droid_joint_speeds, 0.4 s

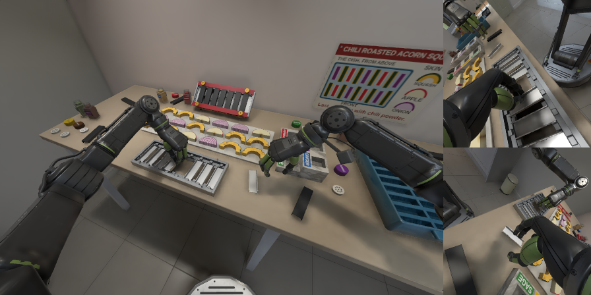R joints 65 56 -58 107 104 -77 -45, 425 -179 94, 3 -1 -100, -1 100 -1, 42, tips 14 18 124, 24 75 125, 6 75 125, -10 40 66, -22 39 59. L joints 67 26 -53 56 94 -103 -84, 527 175 35, -6 6 -100, 40 91 3, 0, tips 15 -41 124, 24 -53 125, 7 -53 125, -10 -42 56, -22 -41 51. Torso joints 420. Base. Head 0 44. Camera 106 -1 513, 72 0 -70, 0 -100 0

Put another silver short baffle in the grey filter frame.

[0.00, 0.00, 0.00, 0.00, 0.00, 0.00, 0.00, 0.56, 0.000, 0.000, 0.000, 0.000, 0.000, 0.000, 0.000, 0.000, 0.000, 0.000, 0.000, 0.000, 0.000, 0.000, 0.000, -0.08, 0.06, 0.03, 0.12, -0.02, 0.11, -0.04, 1.00, 0.000, 0.000, 0.000, 0.000, -0.004, 0.002, 0.000, 0.003, -0.002, 0.001, -0.003, -0.002, 0.000, 0.000, 0.000, 0.000, 0.000, 0.000, 0.000, 0.00, 0.00]
